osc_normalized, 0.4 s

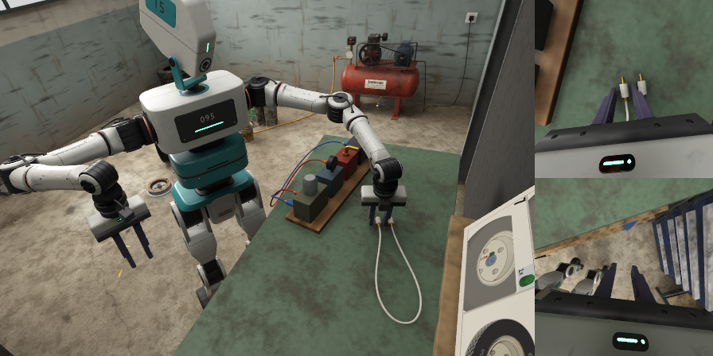R 420 -340 198, 4 0 -100, 13 -99 0, 34. L 552 381 14, -16 12 -98, 61 79 0, 34. Base. Camera 1120 -269 853, -73 34 -60, 49 86 -11

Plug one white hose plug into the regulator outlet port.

[0.000, 0.000, 0.000, 0.000, 0.000, 0.000, 0.46, 0.000, 0.000, 0.000, 0.000, 0.001, -0.007, 0.99, 0.000, 0.000, 0.000]
